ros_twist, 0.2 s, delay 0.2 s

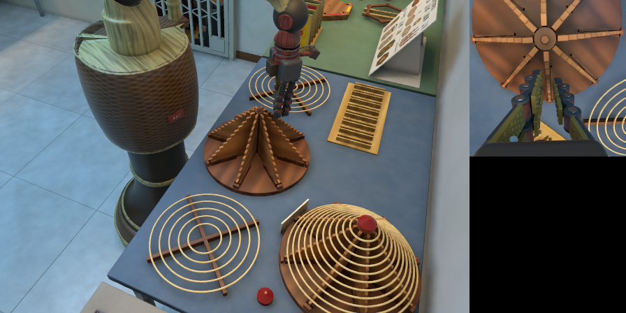R 481 181 166, 0 -1 -100, -93 36 0, 15. Base. Camera 987 -455 825, -50 46 -73, 67 74 0

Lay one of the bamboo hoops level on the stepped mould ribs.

twist: {linear: {x: -0.013, y: 0.196, z: 0.008}, angular: {x: -0.03, y: 0.02, z: 0.33}}
gripper: {position: 0.013}
cmd_vel: {linear: {x: 0.000, y: 0.000}, angular: {z: 0.00}}
